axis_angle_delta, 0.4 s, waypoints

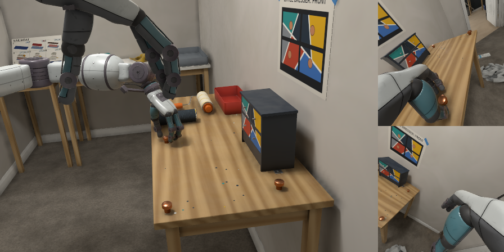R 687 -249 414, 0 0 -100, 100 0 0, 119, tips 21 -14 152, 30 130 154, 6 130 155. L 748 447 33, 0 0 -100, -70 71 0, 45, tips 22 -25 153, 34 -91 155, 9 -91 155. Base. Camera 749 -716 536, 7 92 -38, 99 -10 -7

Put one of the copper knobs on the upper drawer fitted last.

right position: 0.0 -0.1 0.0; thumb: 0.0 0.0 0.0
left position: 0.0 0.0 -0.6; rotation: 0.17 -0.83 0.53 0.1; gripper: 4.4; thumb: 0.0 -0.2 0.0; index: -0.1 0.2 -0.1; middle: 0.0 0.2 0.0
base: 0.0 0.0 -0.1
